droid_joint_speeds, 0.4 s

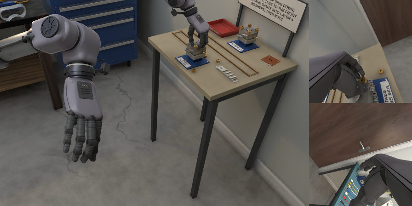R joints -17 26 135 159 94 -157, 338 -368 291, -13 -48 -87, 90 -42 10, 96, tips 15 -12 123, 26 105 124, 5 106 125, -16 106 122, -40 102 103. L joints -37 41 99 43 -23 -6, 265 466 105, -1 -1 -100, -99 16 1, 20, tips 15 -29 124, 22 -65 125, 5 -64 125, -11 -40 66, -27 -38 59. Torso joints 734. Base. Camera 700 -662 797, -37 65 -66, 86 52 3

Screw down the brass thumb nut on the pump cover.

[0.00, 0.00, 0.00, 0.00, 0.00, 0.00, 0.00, 0.000, 0.000, 0.000, 0.000, 0.000, 0.000, 0.000, 0.000, 0.000, 0.000, 0.000, 0.000, 0.000, 0.000, 0.000, 0.09, -0.49, -0.07, -1.91, -0.44, 2.37, 0.79, 0.000, 0.000, 0.000, 0.000, 0.000, 0.000, 0.000, 0.000, 0.000, 0.000, 0.000, 0.000, 0.000, 0.000, 0.000, 0.000, 0.000, 0.000, 0.000]
